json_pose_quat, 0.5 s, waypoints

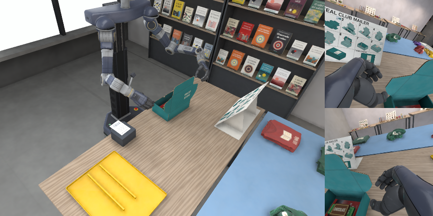R 572 -254 217, 9 75 -65, 99 -12 0, 33, tips 15 23 125, 21 71 125, 4 71 125, -12 72 122, -27 74 109. L 618 218 215, 11 -84 -53, -99 -13 0, 34, tips 15 -22 125, 21 -71 125, 4 -71 125, -13 -72 122, -27 -74 109. Base. Camera 1303 -1011 1088, -48 58 -66, 73 68 7
{"right": {"position": [0.572, -0.254, 0.217], "rotation": [0.276, -0.679, -0.604, -0.314], "gripper": 0.033, "thumb": [0.015, 0.023, 0.125], "index": [0.021, 0.071, 0.125], "middle": [0.004, 0.071, 0.125], "ring": [-0.012, 0.072, 0.122], "little": [-0.027, 0.074, 0.109]}, "left": {"position": [0.618, 0.218, 0.215], "rotation": [0.320, 0.658, -0.577, 0.362], "gripper": 0.034, "thumb": [0.015, -0.022, 0.125], "index": [0.021, -0.071, 0.125], "middle": [0.004, -0.071, 0.125], "ring": [-0.013, -0.072, 0.122], "little": [-0.027, -0.074, 0.109]}, "base": [0.000, 0.000, 0.000]}

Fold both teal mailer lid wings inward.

{"right": {"position": [0.636, -0.224, 0.198], "rotation": [0.318, -0.663, -0.569, -0.369]}, "left": {"position": [0.646, 0.174, 0.191], "rotation": [0.318, 0.660, -0.577, 0.362], "gripper": 0.033}}
